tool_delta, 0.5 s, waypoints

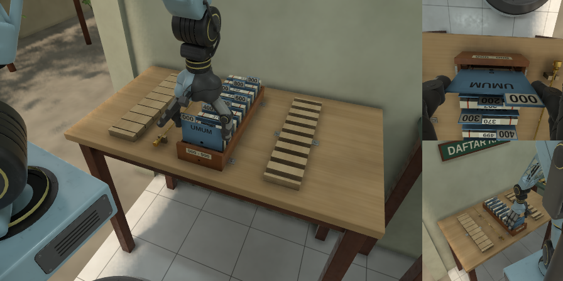R -38 487 638, -1 100 1, -92 -1 40, 121, tips 0 -75 176, 30 110 169, 0 69 178, -30 100 173. Base. Camera 613, -1 64 77, 100 2 0

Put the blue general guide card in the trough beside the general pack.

R500500520500500500485t500505501i500502499m500492501r500500500 B500500500
